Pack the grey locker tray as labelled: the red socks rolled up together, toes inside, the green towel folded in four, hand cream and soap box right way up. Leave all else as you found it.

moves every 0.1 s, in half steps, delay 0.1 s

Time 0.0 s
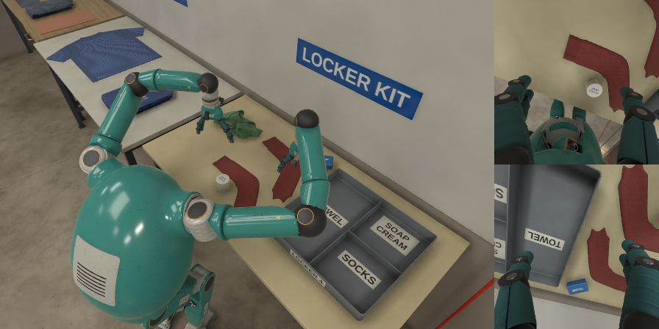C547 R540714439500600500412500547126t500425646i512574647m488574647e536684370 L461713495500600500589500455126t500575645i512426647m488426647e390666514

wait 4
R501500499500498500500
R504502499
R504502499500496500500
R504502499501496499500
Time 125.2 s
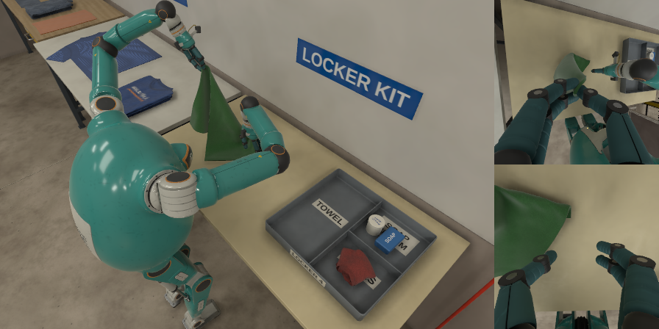C547 R497741499501600500565500424058t500462645i512537646m488537646e517683426 L449664544544589493556466425000t500506645i512495647m488498647e357645548

hold
hold
hold
R496516530499494501500t500505500i500495500m500495500
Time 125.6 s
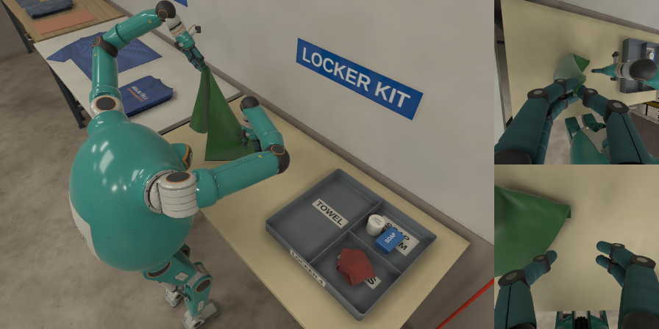C547 R497741499501600500565500424058t500462645i512537646m488537646e517683426 L449664544544589493556466425000t500506645i512495647m488498647e357645548

R490536561499486501500
R485552575500480500500t500505500i500495500
R486560574501478499500t500505500i500495500m500495500
R492562557501484499500t500505500i500495500m500495500
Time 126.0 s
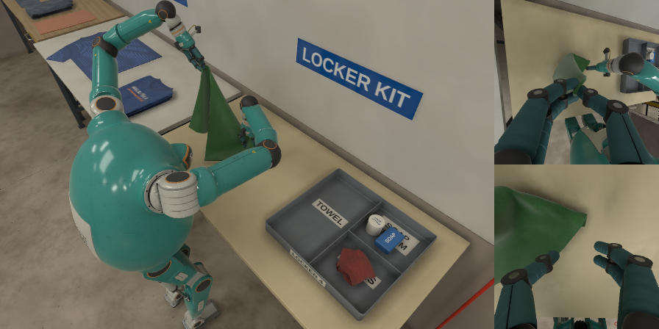C547 R495748509500600499571500430050t500466645i512533647m488533646e509685436 L449664544544589493556466425000t500506645i512495647m488498647e357645548

R496558535503490500500t500505500i500495500
R497548517t500505500i500495500m500495500
R499536504t500505500i500495500m500495500
R500524500t500505500i500495500
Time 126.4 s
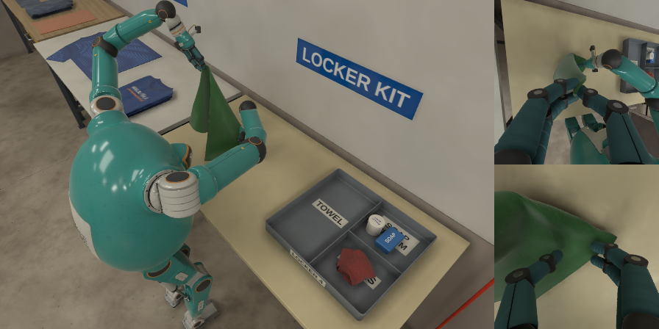C547 R494760517500600500577500436039t500472645i512528647m488528646e499689444 L449664544544589493556466425000t500506645i512495647m488497647e357645548

R500516500500500500500t500505500i500495500m500496500
Rt500505500m500496500
Rt500505500i500502501m500496500
Rt500505500m500496500
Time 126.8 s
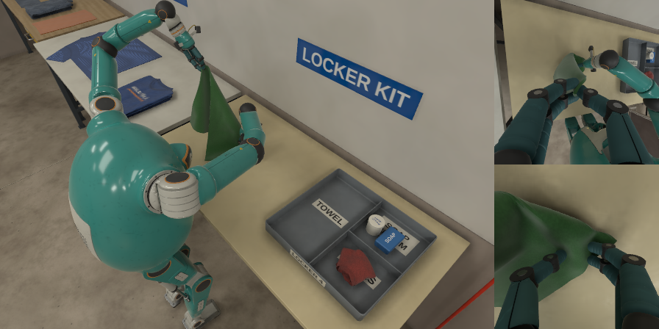C547 R495761517501600500577499436029t500477645i512524645m488523646e498690444 L449664543544589493556466425000t500506645i512495647m488497647e357645548

Rt500505500m500496500 L501498501
Rt500505500
Rt500505500m500496500
Rt500505500m500496500
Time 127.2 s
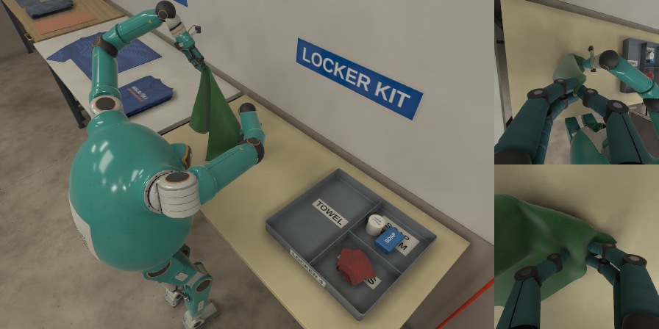C547 R494762518501600500577499436022t500483645i512524645m488520646e498690444 L449664544544589493556466425000t500506645i512495647m488497647e357645548

Rt500505500m500496500
Rt500505500m500496500
Rt500505500m500495500
Rt500505500
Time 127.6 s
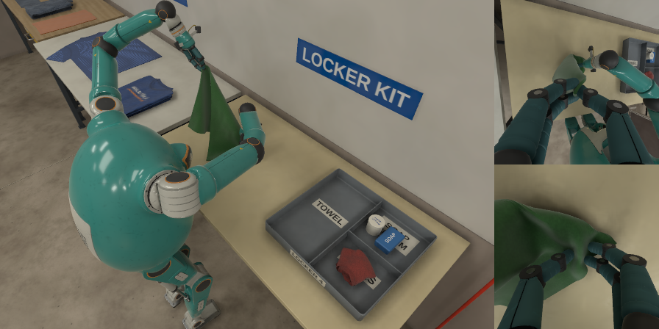C547 R494762518501600500577499436016t500488645i512524645m488518646e498690444 L449664544544589493556466425000t500506645i512495647m488497647e357645548

Rt500505500m500495500
Rt500505500m500495500
Rt500505500m500499500
Rt500505500
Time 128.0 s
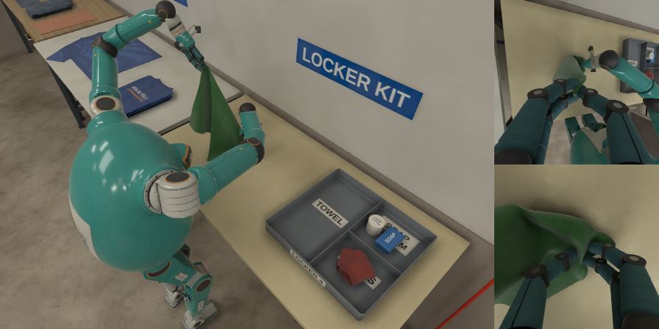C547 R494762518501600500577499436009t500494646i512524645m488516647e498690444 L449664543544589493556466425000t500506645i512495647m488497647e357645548

R500510497t500506497i500498500m500494498 L501500501499500501500
R508490489504502504500t500515491i500489498m500485495 L501504501497500500500
R518466476507504507500t500523484i500481495m500477491 L503512500494502500500
R530436465513504510500t500524483i500481494m500476490 L506516497492502500500
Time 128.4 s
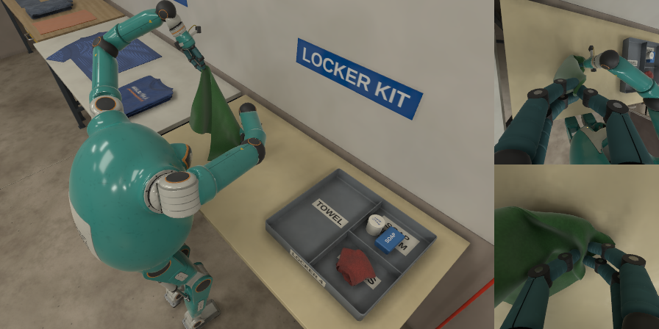C547 R495761517500600501577501436004t500497645i512522645m488516647e500690443 L449665544544590492556466425000t500506645i512495647m488497647e357645548

R535414459517504511500 L507520496492502500500
R538410453516506513500t500524483 L507522499490502499500
R537412452516506513500i500484494 L506524500489502500500
R534414449516506513500 L506524500489502500500
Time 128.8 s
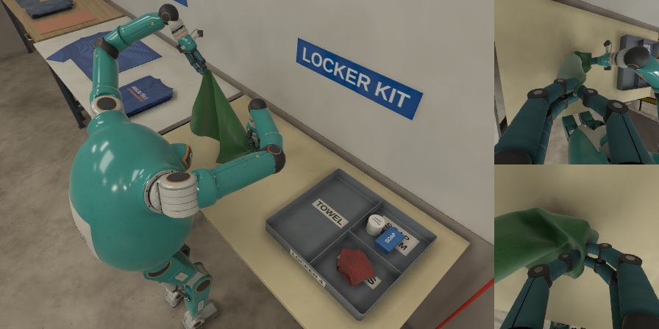C547 R502744509493599512574514434002t500498644i512519645m488514646e515685428 L451668543544589486555461426000t500506645i512495647m488497647e357647548

R535416445514506511500 L507524499492502500500
R532418439514504511500 L506522497492502500500
R528422435514504511500 L506522497490502499500
R525424432513504513500e527488414 L506522500489502500500
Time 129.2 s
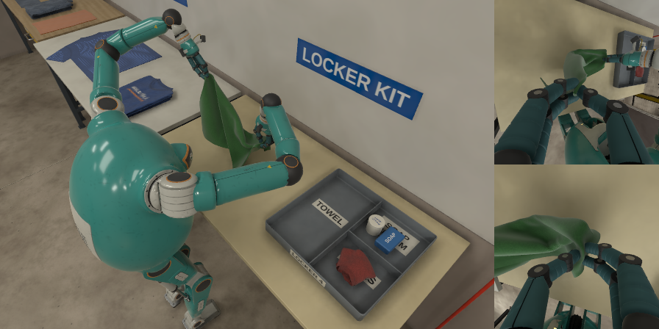C547 R509726497486596524569527433001t500498644i512518644m488514646e526679409 L452673542544587479554456428000t500506645i512495647m488498647e357649549

R527424431513504513500 L506520500490502501500
R525426429514504511500 L506522500492502500500
R525424429514506511500 L506520497492502500500
R525426429513506510500i500485495 L506520497492502500500
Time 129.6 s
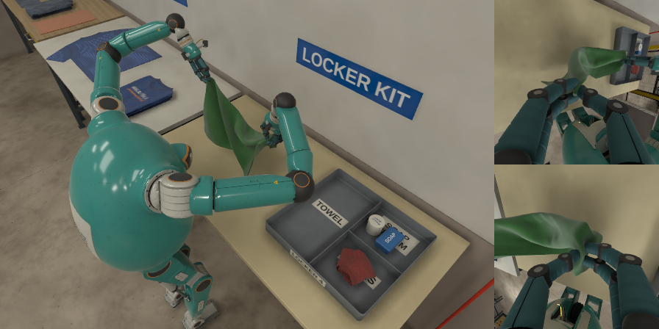C547 R514709483479591535564540435001t500497645i512518644m488514646e531676390 L453678542544585472552450431000t500506645i512495647m488498647e358652550

R525426432513504510500 L506520497492502500500
R524428433513502510500t500525483 L506520500490502499500
R521436439511504511500 L506518500492502500500
R515452456509502508500 L503514500494500500500
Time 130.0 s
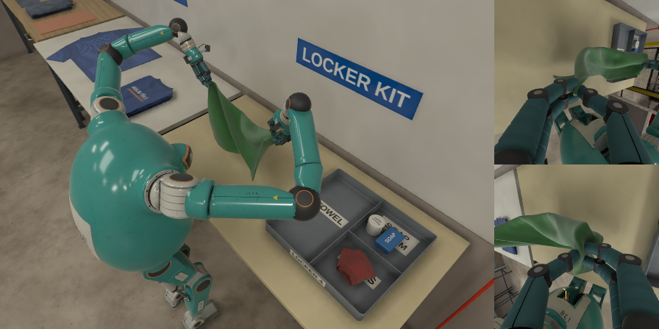C547 R520692468474585545559551437001t500497645i512517644m488514646e531671372 L454682541544583466551446433000t500506645i512495647m488498647e358654551

R510472473506502506500 L501510499497500500500
R506488489
R503496497
hold
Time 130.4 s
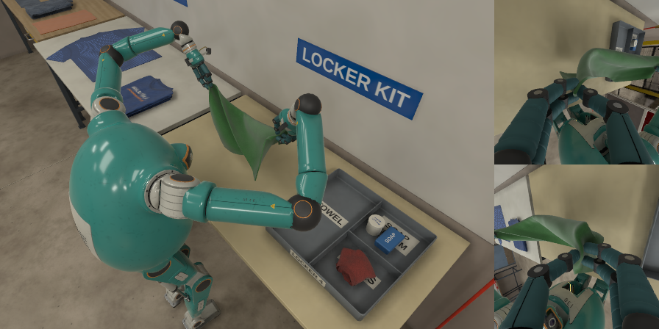C547 R522685461471582550555556439001t500497645i512517644m488514646e530668365 L455684541543582463551444435000t500506645i512495647m488498647e359655551

hold
hold
hold
hold
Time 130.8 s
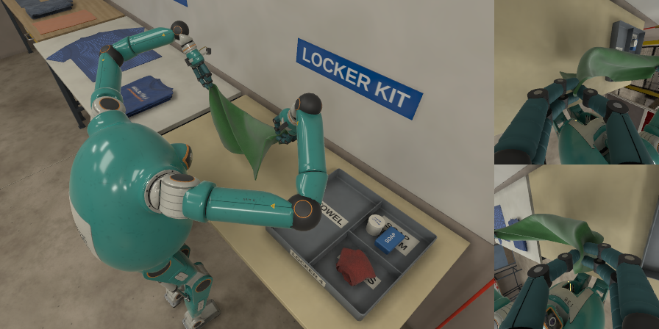C547 R522685461471582549555556439001t500497645i512517644m488514646e530668365 L455684541543582463551444435000t500506645i512495647m488498647e359655551

hold
hold
hold
hold
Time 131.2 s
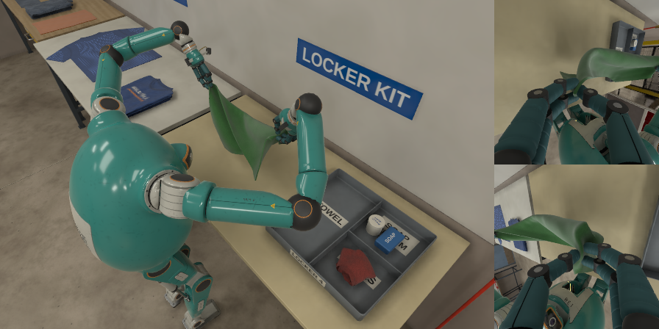C547 R522685461471582549555556439001t500497645i512517644m488514646e530668365 L455684541543582463551444435000t500506645i512495647m488498647e359655551

hold
hold
hold
hold
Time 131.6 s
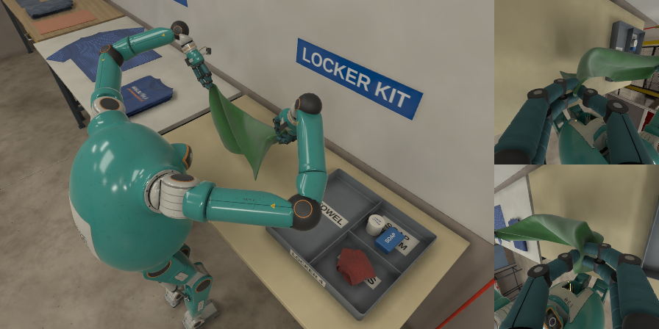C547 R522685461471582549555556439001t500497645i512517644m488514646e530668365 L455684541543582463551444435000t500506645i512495647m488498647e359655551

hold
hold
hold
hold
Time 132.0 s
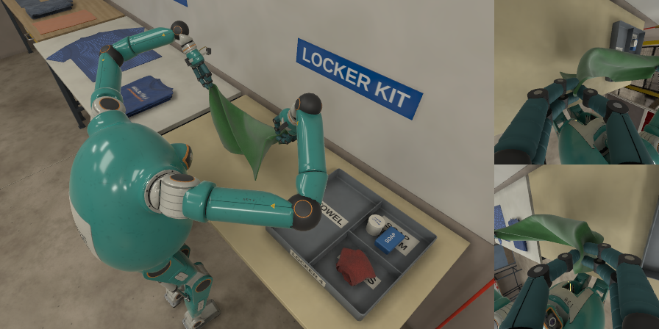C547 R522685461471582549555556439001t500497645i512517644m488514646e530668365 L455684541543582463551444435000t500506645i512495647m488498647e359655551

hold
R513490490 L493490516
R524482482 L487482530
R520486486 L490486521
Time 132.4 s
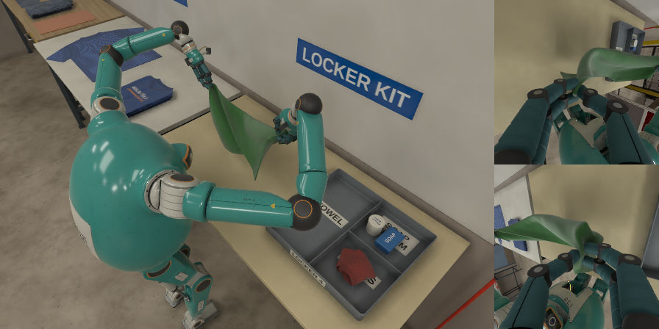C547 R523684460471582549555556438001t500497645i512517644m488514646e530668365 L454683542543582463551444435000t500506645i512495647m488498647e358655551

R508496494 L496496507
hold
hold
hold
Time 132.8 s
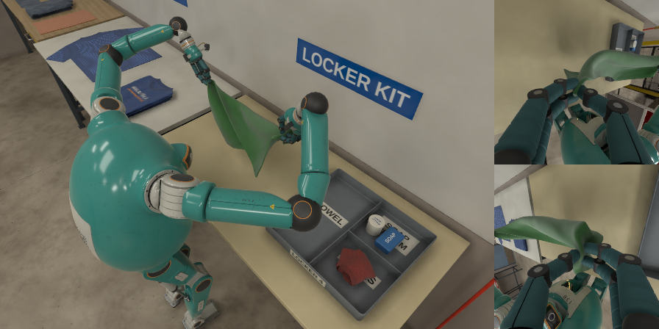C547 R526682459471582549555556438001t500497645i512517644m488514646e529667364 L453682545543582463551444435000t500506645i512495647m488498647e358655551

hold
hold
hold
hold
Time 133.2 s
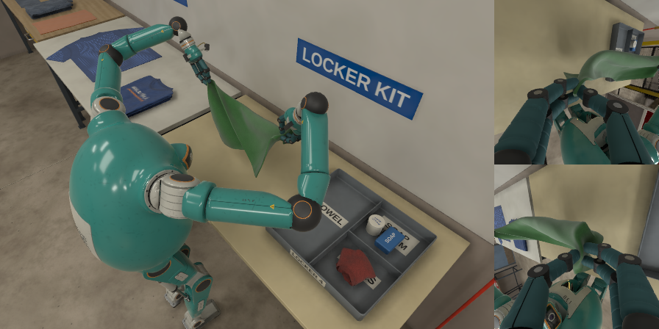C547 R526682459471582549555556438001t500497645i512517644m488514646e529667364 L453682545543582463551444435000t500506645i512495647m488498647e358655551

hold
hold
hold
hold
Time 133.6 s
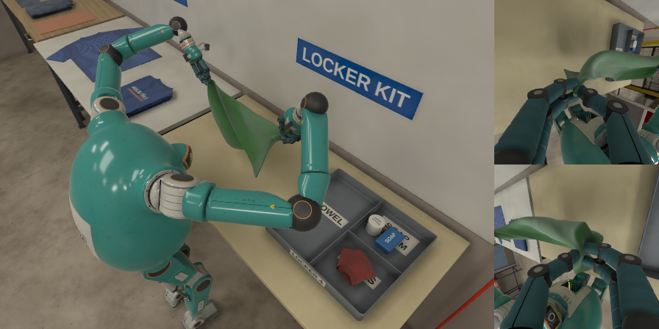C547 R526682459471582549555556438001t500497645i512517644m488514646e529667364 L453682545543582463551444435000t500506645i512495647m488498647e358655551

hold
hold
hold
hold
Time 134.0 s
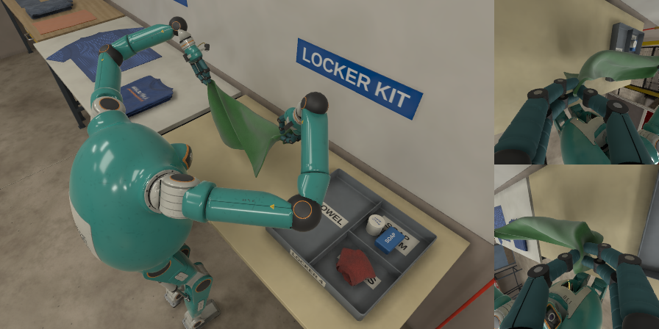C547 R526682459471582549555556438001t500497645i512517644m488514646e529667364 L453682545543582463551444435000t500506645i512495647m488498647e358655551

R483514483499498501500 L482514487497500503500
R465530465497498503500 L458530472496502504500
R446542446494498506500 L436542456496502504500
R436550439496498507500 L429550449494502506500
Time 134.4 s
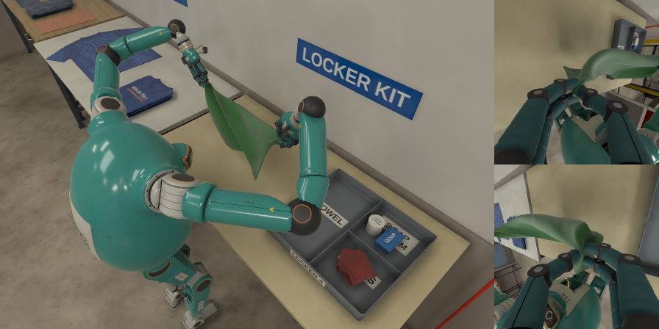C547 R522686455470582548555556438001t500497645i512517644m488514646e528668359 L449685542542583462552444435000t500506645i512495647m488498647e354655550

R445566445496498504500 L436564456496502507500
R466576460496498501500 L456576473
R510572501497500497500 L503574508504500501500e497510500
R550566538500502492500 L545566542508498497500e540530523
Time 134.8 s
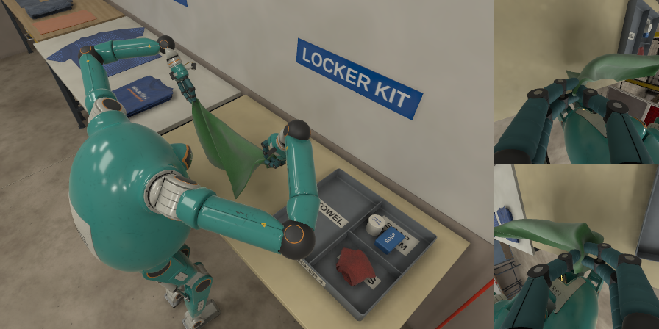C547 R511699444467583545554556437001t500497645i512517644m488514646e523669345 L436698533538583460553444436000t500506645i512495647m488498647e340652544

R571560559501504487500 L571560559510496496500
R574558562501504487500 L575558561513496496500
R574550562503504486500 L575550561514496494500
R572554561504506487500 L574552559514496494500
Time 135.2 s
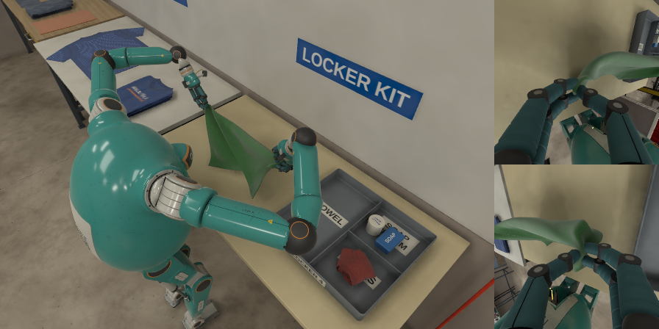C547 R524713454474585546557552437001t500497645i512517644m488514646e527678355 L448712544541585466553448433000t500506645i512495647m488498647e351661550

R572558561504506487500 L574558559514496494500
R571562559503506486500 L572562558514494494500
R568564556503504486500 L568566556514494494500
R565568554503504486500 L565568554514496494500
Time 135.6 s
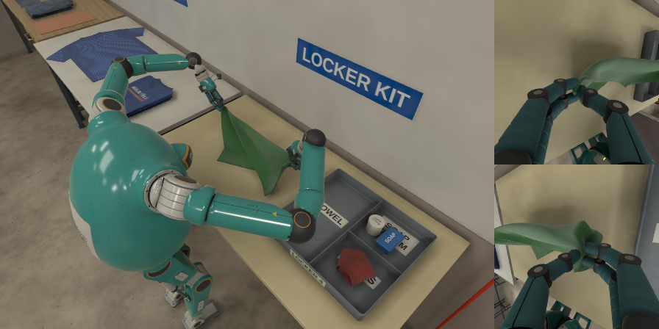C547 R539726467483586548560548436001t500497645i512518644m488514646e529686368 L464725557545586476553453429000t500506645i512495647m488498647e366671553

R564572552503506486500 L564572552513496496500
R564574552503506486500 L565574554513494496500
R562574554503504486500 L564574552513494496500
R558568549503504486500 L560568548513496496500
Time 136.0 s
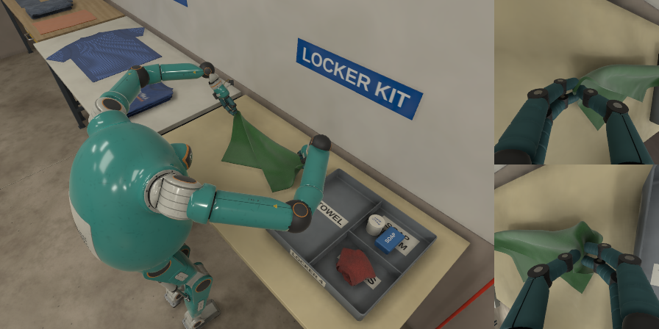C547 R553741479493586550562543435001t500497645i512518644m488514646e528693381 L477740569548587484553457427000t500506645i512495647m488498647e380681552

R545552537501504490500 L545552537511496497500
R531534525501504493500 L531534525508496497500
R516514513 L514514514
hold
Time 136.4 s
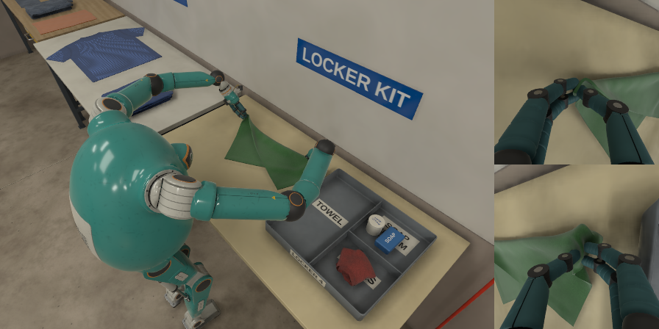C547 R563753487500586551564539434001t500497645i512518644m488514646e526697392 L487752577550586492554462425000t500506645i512495647m488498647e393688549

R500500500500500497500
hold
hold
hold
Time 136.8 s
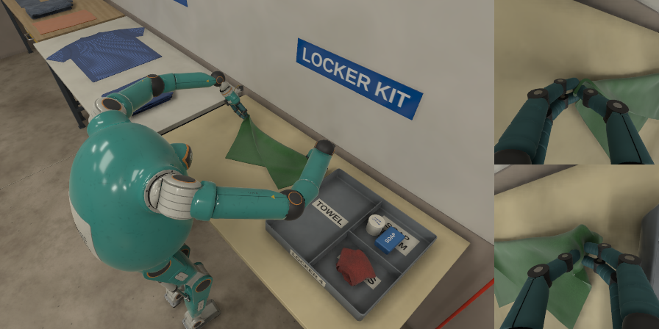C547 R563754487501586551565538434001t500497645i512518644m488514646e526698393 L488753577550586492554462425000t500506645i512495647m488498647e393688549

R503496500t500524484m500478490
R503490500t500510492i500494498m500489495
R508468500t500484500i500508501m500508499
R506450503497504503500t500470501i500517502m500521500
R473444516486516506500t500469501i500519502m500524501
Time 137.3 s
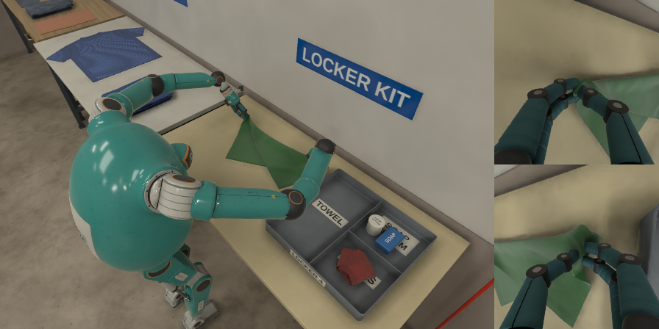C547 R564751487501586551565538434004t500495644i512519645m488514645e526696393 L488753577550586492554462425000t500506645i512495647m488498647e393688549

R429454528475530509500t500476500i500513501m500517501
R405466538470538510500t500489500i500505500m500507500
R400480538469540511500t500497500i500501500
R397488538468540513500
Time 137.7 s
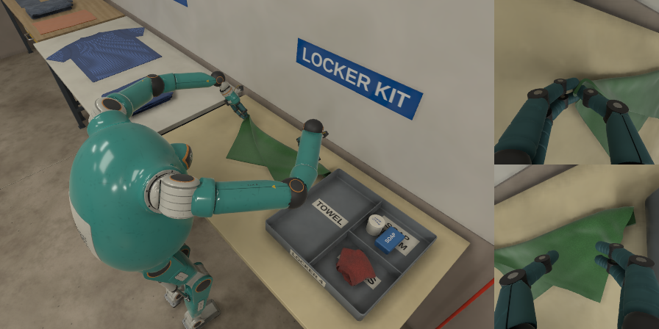C547 R552741492505593537548530418055t500463645i512536646m488536646e527689399 L488753577550586492554462425000t500506645i512495647m488498647e393688549

R398490540468540513500
R397490541469540511500
R395492540472540511500
R397500538479540510500
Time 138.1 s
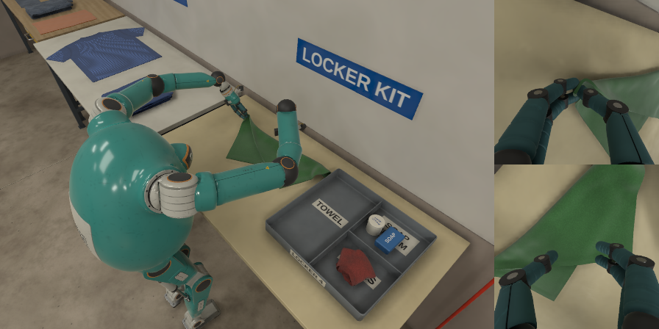C547 R530739500504599513519512403055t500463645i512536646m488536646e521685418 L488753577550586492554462425000t500506645i512495647m488498647e393688549

R397506538486540509500
R397512538492542506500
R398518537496544501500
R398520537500542500500
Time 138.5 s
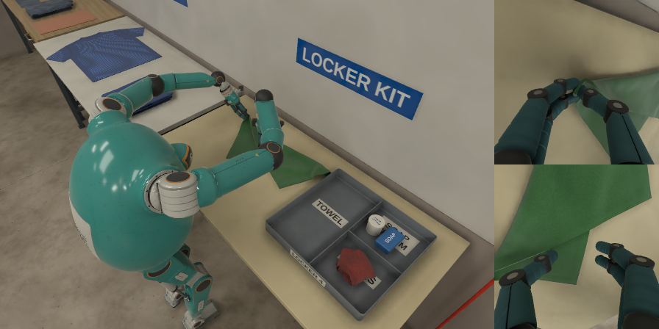C547 R508740508500600500488500401055t500463645i512536646m488536646e511685433 L488753577550586492554462425000t500506645i512495647m488498647e393688549

R398520537500542500500
R402518536500542500500
R410518534500540500500e444518540
R429516526500530500500
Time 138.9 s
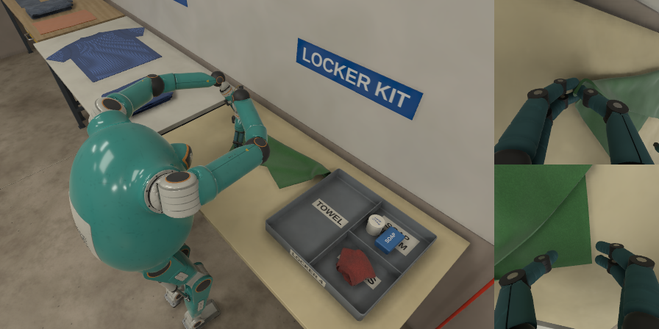C547 R486744516500600500458500409055t500463645i512536646m488536646e501688443 L488753577550586493554462425000t500506645i512495647m488498647e393688549

R453510516501520501500
R479504507501510501500
hold
R500500500
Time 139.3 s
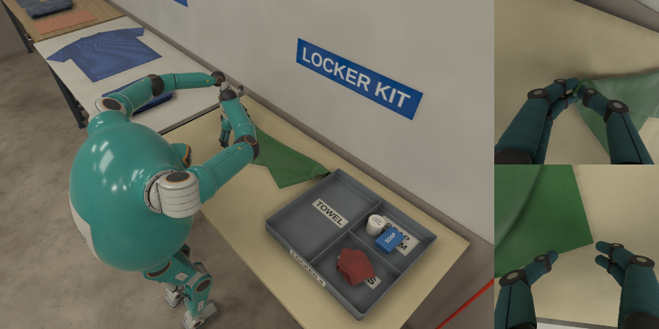C547 R475746520500600500444500417055t500463645i512536646m488536646e493690447 L488753577550586492554462425000t500506645i512495647m488498647e393688549

hold
R501502501t500504500i500496500m500496500
R500512503t500505500i500495500m500495500
R501526504
R503540506t500505500i500495500m500495500
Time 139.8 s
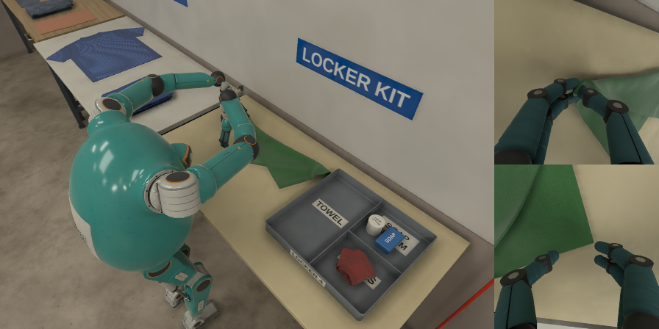C547 R475747520500600500444500417050t500466645i512533646m488533646e493690447 L488753577550586492554462425000t500506645i512495647m488498647e393688549

R501548504500502500500t500505500i500495500m500495500
R500548503i500495500
R501544501t500505500i500495500m500496500
R501534501t500505500i500495500m500496500
